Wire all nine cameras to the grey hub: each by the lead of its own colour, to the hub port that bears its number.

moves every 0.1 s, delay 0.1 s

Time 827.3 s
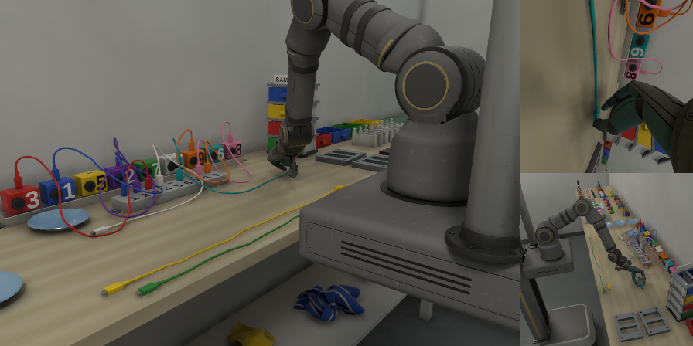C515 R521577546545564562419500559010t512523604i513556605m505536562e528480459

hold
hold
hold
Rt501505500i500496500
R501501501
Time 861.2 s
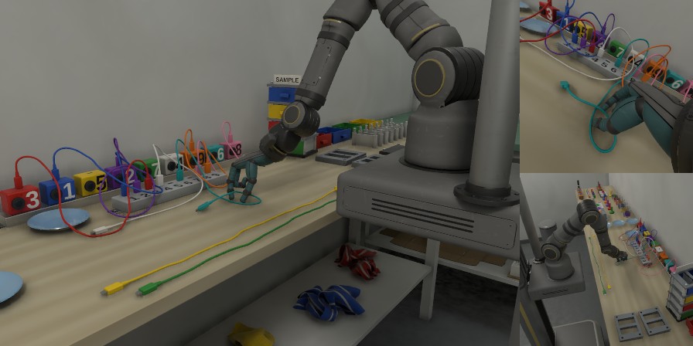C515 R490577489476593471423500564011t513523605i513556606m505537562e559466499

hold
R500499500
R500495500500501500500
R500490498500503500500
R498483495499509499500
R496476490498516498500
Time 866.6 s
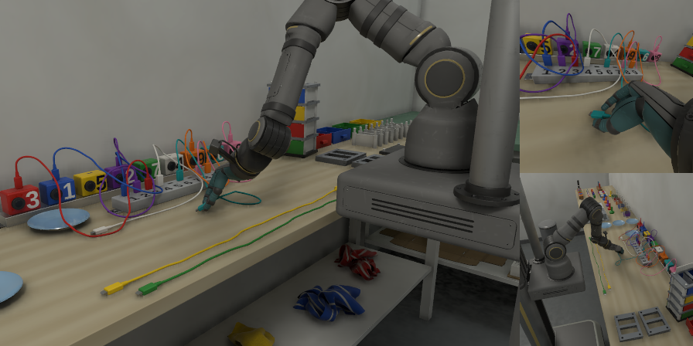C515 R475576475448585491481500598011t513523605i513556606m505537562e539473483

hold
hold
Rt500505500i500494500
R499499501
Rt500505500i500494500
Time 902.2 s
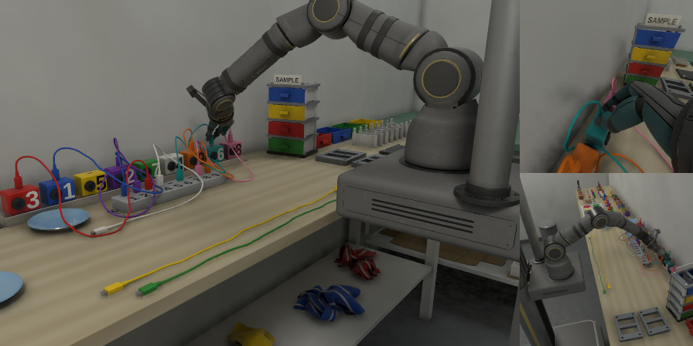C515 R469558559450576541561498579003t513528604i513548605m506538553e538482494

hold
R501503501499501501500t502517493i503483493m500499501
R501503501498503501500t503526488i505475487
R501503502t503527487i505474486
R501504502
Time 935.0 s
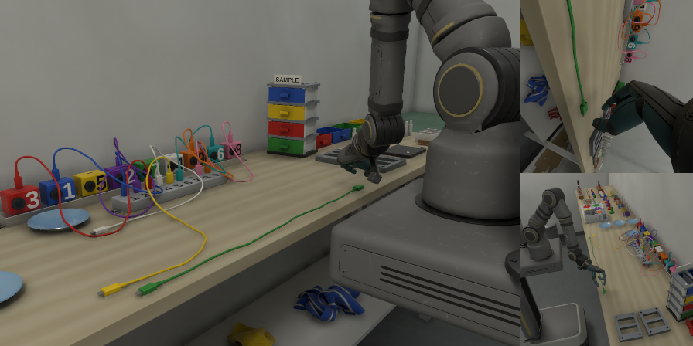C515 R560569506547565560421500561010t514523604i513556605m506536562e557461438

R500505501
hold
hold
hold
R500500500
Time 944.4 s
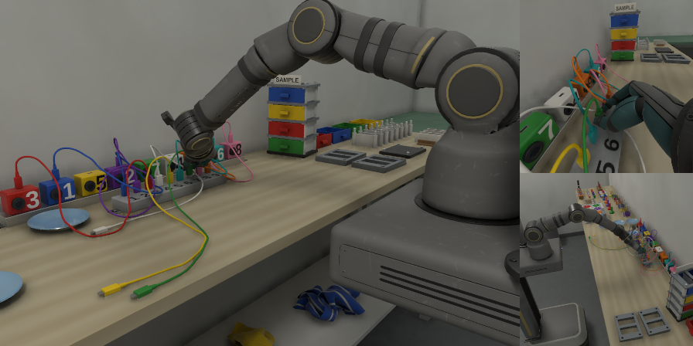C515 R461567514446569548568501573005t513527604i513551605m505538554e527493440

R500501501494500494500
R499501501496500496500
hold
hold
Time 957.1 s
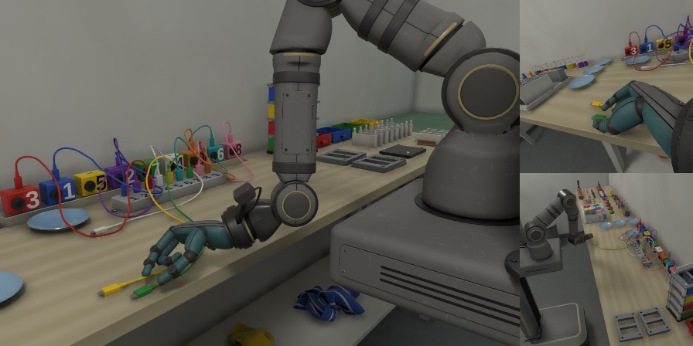C515 R466574393444550434424500565011t512523605i513556606m505537562e524477421

R495512500
R497509500
R499505500
hold
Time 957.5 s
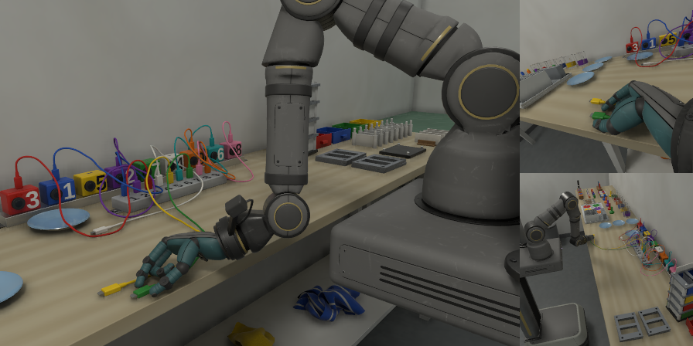C515 R464578393444550434424500565011t512523605i513556606m505537562e521481422

hold
Rt499501500
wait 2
Rt499506500i500494500
R499501500
Rt499506500i500493500
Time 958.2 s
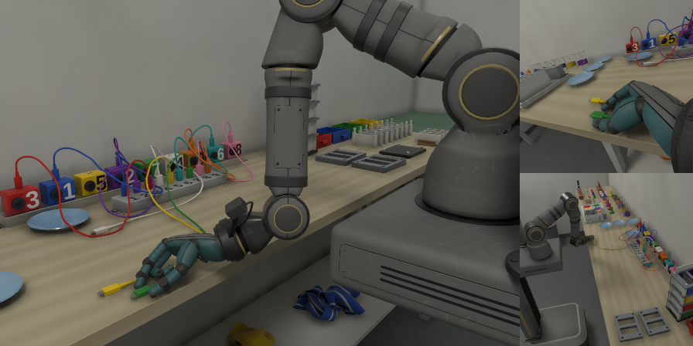C515 R464578393444550434424500565010t514524605i513555606m505537562e521481422

R500501499t499506499i501492499
R500499499t499503499i500494499
R500495499t500505498i501493498
R500484500t500509497i502490496m500500498
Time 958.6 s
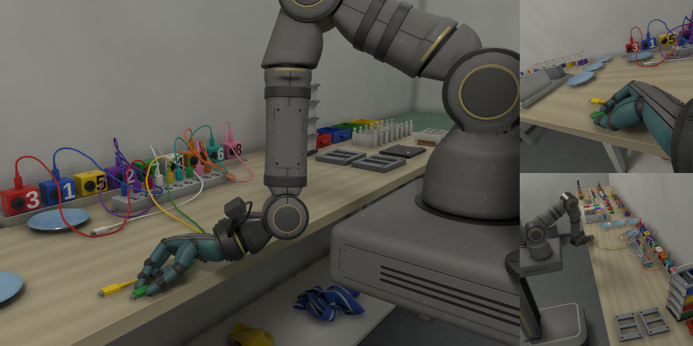C515 R464578393444550434424500565003t514528605i513550606m505537562e521481422

R499470502t501511497i502489496m500500497
R496452505t500507498i501494498
R493439507t500506498i500495498m500500497
R491434509
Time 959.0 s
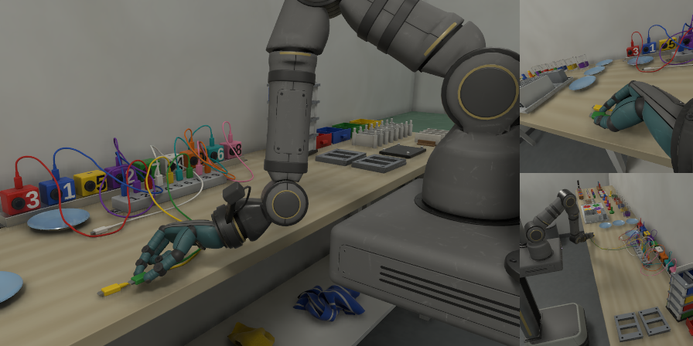C515 R463571393444550434424500565002t513528605i514549606m505537559e525474421

R490436510t501506498i501494498m500500497
R491448509t501507498i501493498
R493461507t501509498i501492498m500500498
R496477505t501507498m500500498
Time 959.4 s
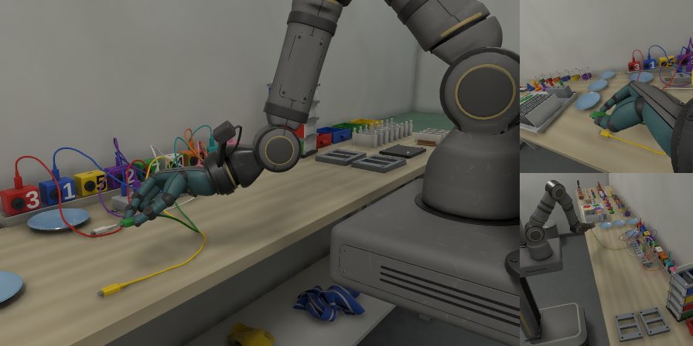C515 R460552395444550434424500565003t513528604i513550606m506537556e539459417

R498488503t501505499i501494498m500500499
hold
Rm500500501
hold
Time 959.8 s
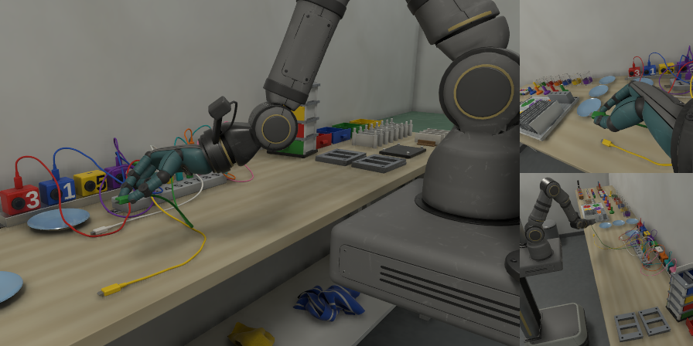C515 R459546396444550434424500565003t513528605i513549606m506537555e543456415

hold
B503497500
B510489500
B520478500
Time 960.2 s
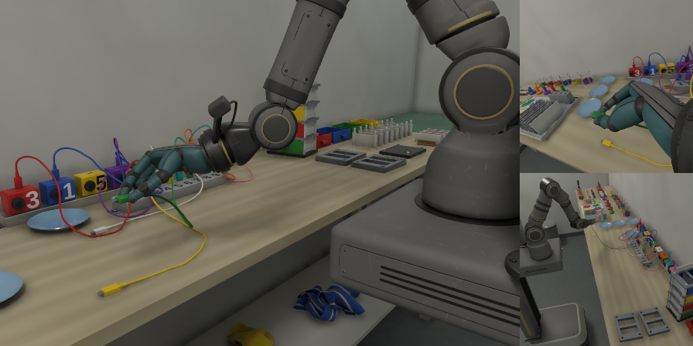C515 R459546397444550434424500565003t514528605i513549605m506537556e543456416

B530467499
B537459499
B540456499
B539457499
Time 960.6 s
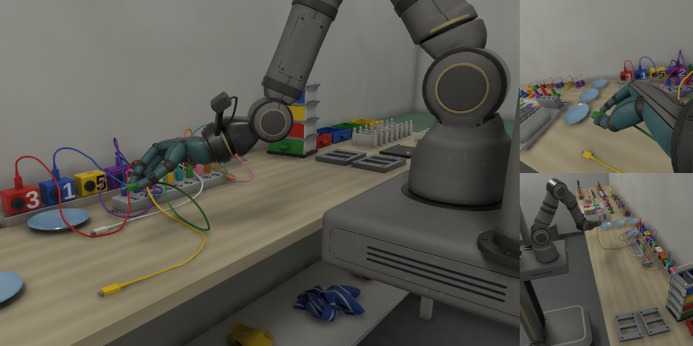C515 R458546413444550434424500565003t514528605i513549605m506537556e542456433

B535461499
B528469499
B518480500
hold
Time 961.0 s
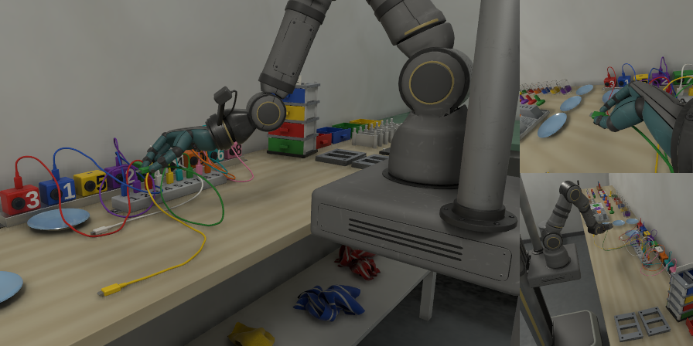C515 R457546436444550434424500565003t514528605i513549605m506537556e541456454

hold
R500499498
hold
hold
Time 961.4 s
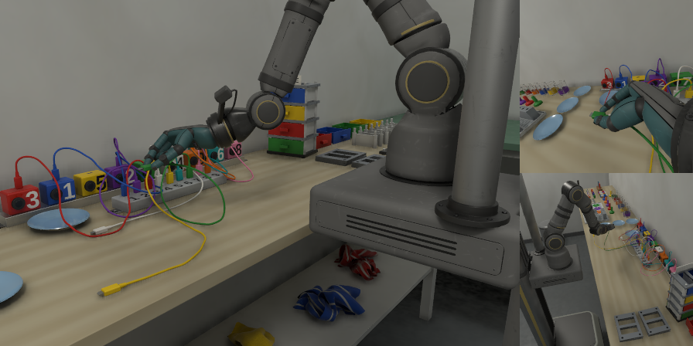C515 R457546438444550434424500565003t514528605i513549605m506537556e541456457

hold
hold
R500498506503499501500
R501495512507497501500
R501491523514494502500
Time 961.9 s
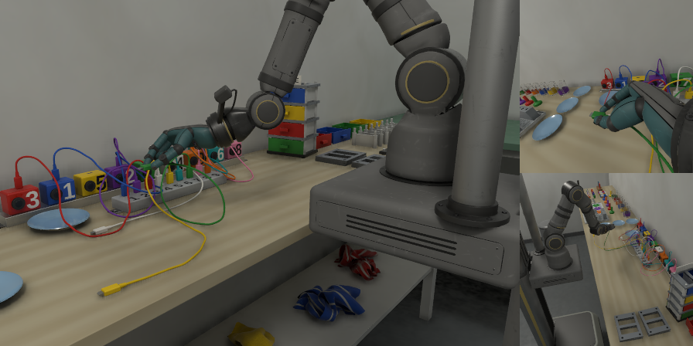C515 R457546439444551435424499565003t514528605i513549605m506537556e541456457

R501487532521491503500
R500483541527488503500
R499481547531486503500
R498481551533484503500
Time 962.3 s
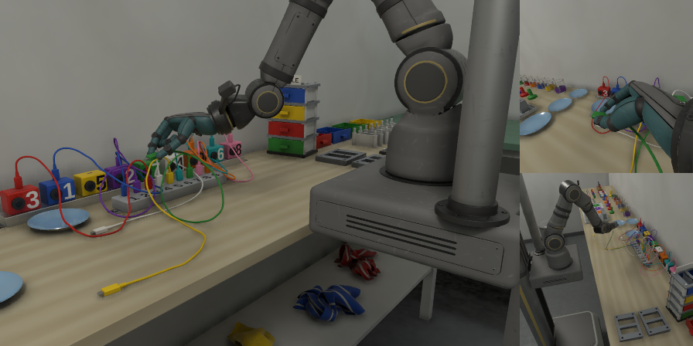C515 R457542448448562442418483555003t514528605i513549605m506537556e545454457

R497482553534483502500
R496484553534483501500
R494486554534483501500
R491488553534482500500t501508498
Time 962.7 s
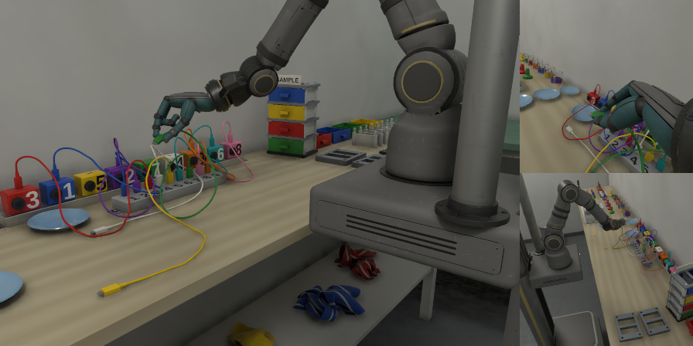C515 R456538464455579459411466530003t514528605i513549605m506537556e549453459

R489491553535481500500t501509497i501493498m500500499
R487492553535480499500t500510497i501492498
R487494553535479498500t500510497i501490497m500500498
R485496553534477498500t500511496i502488496
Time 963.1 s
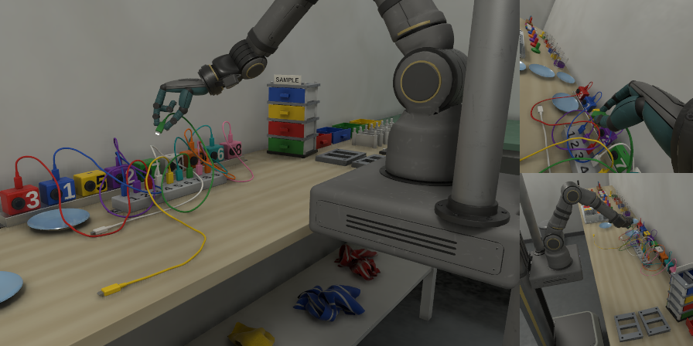C515 R452535481461590482408460498002t514529604i513550606m506537555e548454462

R485499552534476498500m500501498
R483504551534475497500
R482510548534475497500
R480519543533474498500
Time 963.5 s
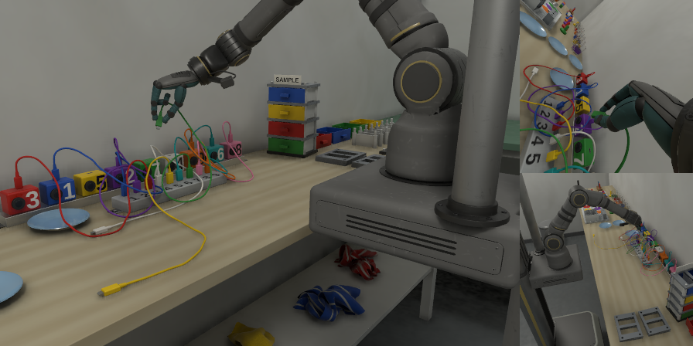C515 R448535498465594506413470461002t514529604i513550606m506538553e542459467

R479527538532474498500
R478534531529475499500
R479538526525478499500
R481538521519484500500
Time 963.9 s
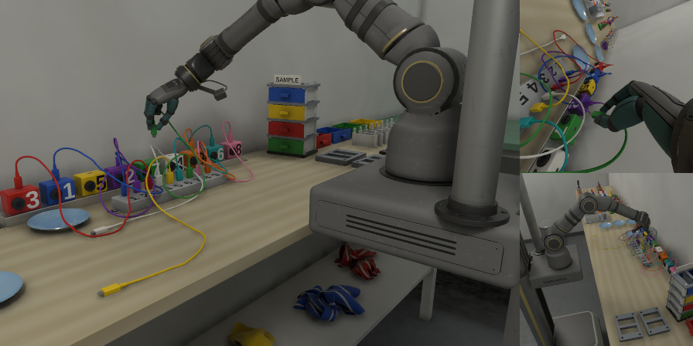C515 R441543510462589526427489432002t514529604i513550606m506538553e533470473

R484534516512490500500
R488526511507495500500
R492518507
R495510504t500508498i501492497
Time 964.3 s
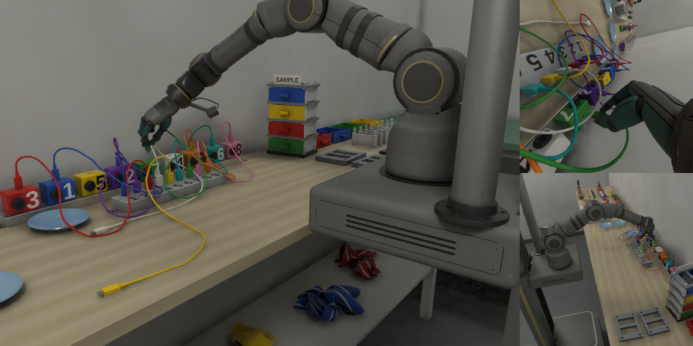C515 R436553515459585534436500423002t514529604i513550606m506538553e527481477

Rt500505499i501494498m500499501
Rm500499502
hold
Rm500500502
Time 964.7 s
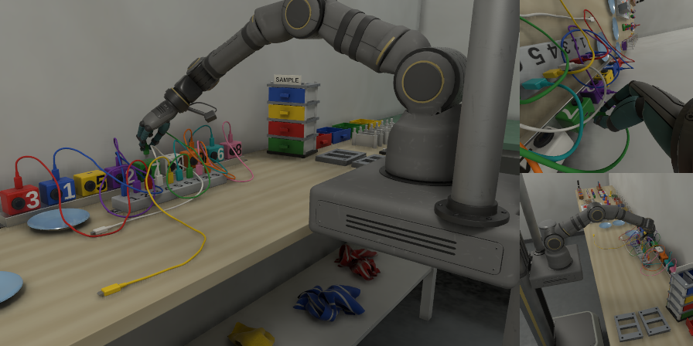C515 R435555516459585534436500423003t514528605i513550606m506537554e526483478

hold
R501499501500499500500
R500500501500499501500t500507498
R500502502501498502500
R499503501501499503500
R499504501501499503500
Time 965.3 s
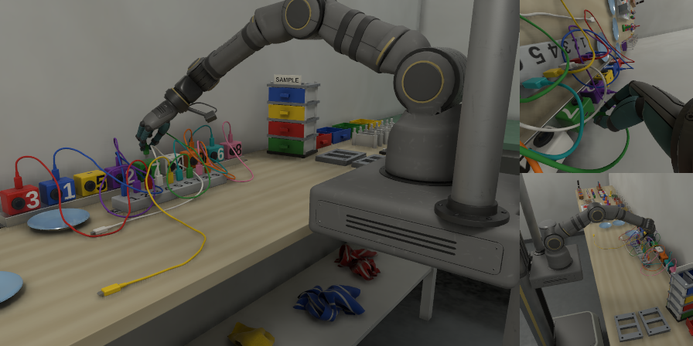C515 R435555516458584534437500422003t514528605i513550606m506537556e526484478

R499504501501499502500
R500503501
R500503501
R500503500
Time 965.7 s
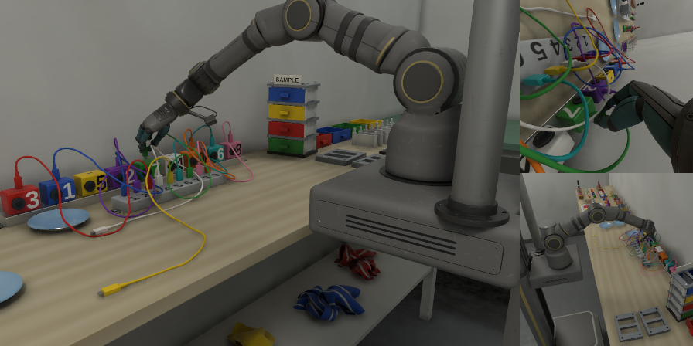C515 R434557516456583534438499422003t514528605i513550606m506537556e526484479

R500504500
R501504500
R501504502499501501500
hold
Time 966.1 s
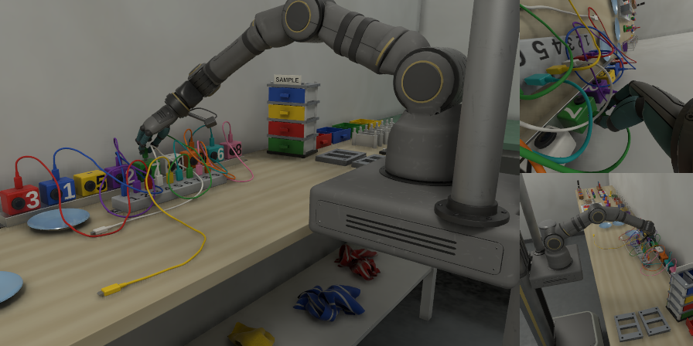C515 R434558516455583535438499422003t513528605i513550606m506537556e526485479

R501503503498502501500t501507498i501493498m500500499
R501502502498502501500t501508497i501491497
R501502500498502501500t501510497i501490497m500500498
R500502497t501511497i502488496
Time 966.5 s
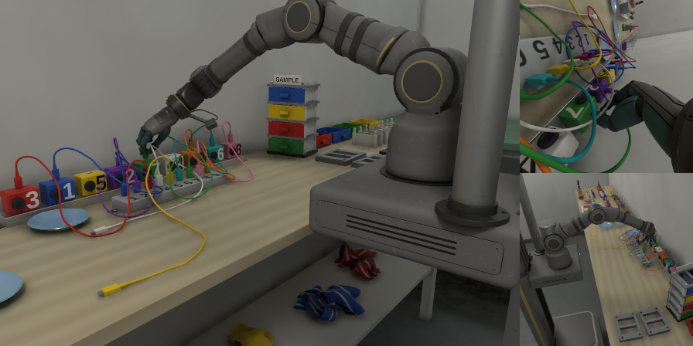C515 R434558517455583534437497423002t513529604i513550606m506537555e526485480

R500502497499501501500i502487495
R499503498499501501500t501512496i503485495m500500499
R500503501498501501500
R500503504498501501500
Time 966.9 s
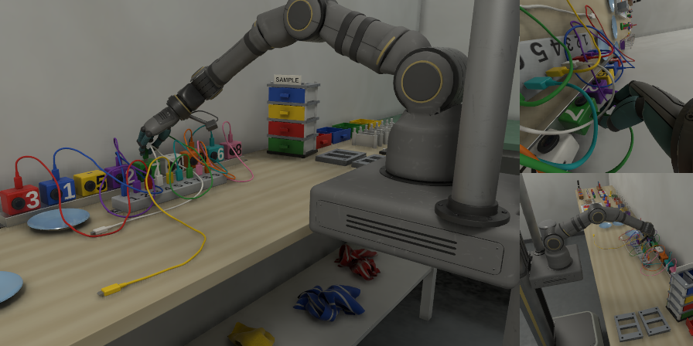C515 R434558516455582534436496424002t513529604i513549605m506537554e527485480

R500503504498502501500t502513496
hold
hold
hold
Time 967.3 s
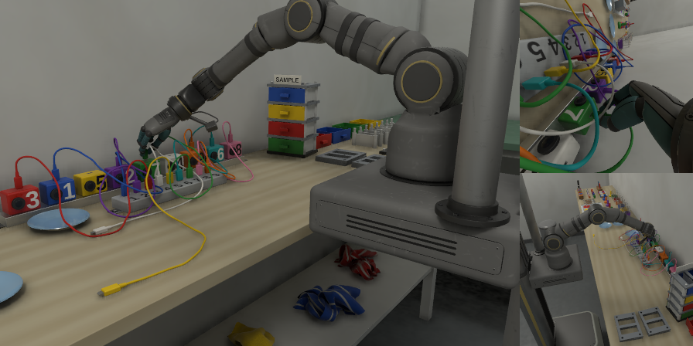C515 R434558516454583533435493425001t512530604i515550606m506537553e527485480

R501503501
hold
hold
hold
